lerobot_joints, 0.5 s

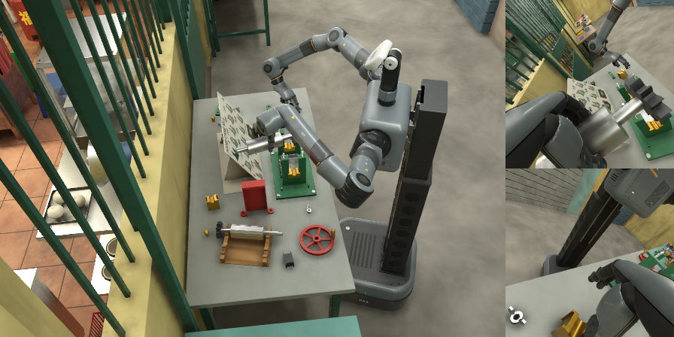R joints 89 67 -119 67 -36 90 37, 510 -317 114, -2 -3 -100, -79 61 0, 96, tips 17 -13 122, 29 106 123, 6 106 125, -13 40 66. L joints 104 110 -74 127 131 -66 -15, 451 234 391, 1 -1 -100, -55 83 -1, 46, tips 16 -13 124, 26 -76 125, 6 -76 124, -15 -77 121. Torso joints 641. Base. Camera 53 1380 1547, 26 -63 -73, -95 -29 -9
{"right_j1.pos": 89.1, "right_j2.pos": 67.1, "right_j3.pos": -119.5, "right_j4.pos": 66.8, "right_j5.pos": -35.9, "right_j6.pos": 89.7, "right_j7.pos": 36.8, "right_grip.pos": 100, "right_thumb_x.pos": 16.6, "right_thumb_y.pos": -13.0, "right_thumb_z.pos": 121.7, "right_index_x.pos": 29.1, "right_index_y.pos": 105.9, "right_index_z.pos": 123.5, "right_middle_x.pos": 5.6, "right_middle_y.pos": 106.4, "right_middle_z.pos": 125.1, "right_ring_x.pos": -13.1, "right_ring_y.pos": 40.2, "right_ring_z.pos": 66.4, "left_j1.pos": 103.7, "left_j2.pos": 110.3, "left_j3.pos": -74.1, "left_j4.pos": 127.2, "left_j5.pos": 131.4, "left_j6.pos": -66.0, "left_j7.pos": -15.1, "left_grip.pos": 48, "left_thumb_x.pos": 16.4, "left_thumb_y.pos": -13.2, "left_thumb_z.pos": 123.6, "left_index_x.pos": 26.2, "left_index_y.pos": -75.8, "left_index_z.pos": 124.5, "left_middle_x.pos": 5.6, "left_middle_y.pos": -76.3, "left_middle_z.pos": 124.3, "left_ring_x.pos": -15.3, "left_ring_y.pos": -77.3, "left_ring_z.pos": 121.4, "t1.pos": 641.3, "forward.pos": 0.0, "left.pos": 0.0, "turn_left.pos": 0.0}

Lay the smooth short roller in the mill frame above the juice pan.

{"right_j1.pos": 85.0, "right_j2.pos": 67.2, "right_j3.pos": -118.4, "right_j4.pos": 64.7, "right_j5.pos": -31.9, "right_j6.pos": 85.0, "right_j7.pos": 38.6, "right_grip.pos": 100, "right_thumb_x.pos": 16.9, "right_thumb_y.pos": -12.1, "right_thumb_z.pos": 122.6, "right_index_x.pos": 28.6, "right_index_y.pos": 105.3, "right_index_z.pos": 124.2, "right_middle_x.pos": 5.6, "right_middle_y.pos": 105.9, "right_middle_z.pos": 125.0, "right_ring_x.pos": -13.4, "right_ring_y.pos": 40.9, "right_ring_z.pos": 65.7, "left_j1.pos": 103.8, "left_j2.pos": 103.2, "left_j3.pos": -72.2, "left_j4.pos": 124.5, "left_j5.pos": 138.6, "left_j6.pos": -68.5, "left_j7.pos": -26.2, "left_grip.pos": 33, "left_thumb_x.pos": 22.3, "left_thumb_y.pos": -64.3, "left_thumb_z.pos": 104.2, "left_index_x.pos": 24.2, "left_index_y.pos": -46.1, "left_index_z.pos": 114.7, "left_middle_x.pos": 5.6, "left_middle_y.pos": -59.8, "left_middle_z.pos": 119.3, "left_ring_x.pos": -14.3, "left_ring_y.pos": -68.7, "left_ring_z.pos": 119.7, "t1.pos": 641.7, "forward.pos": 0.0, "left.pos": 0.0, "turn_left.pos": 0.0}
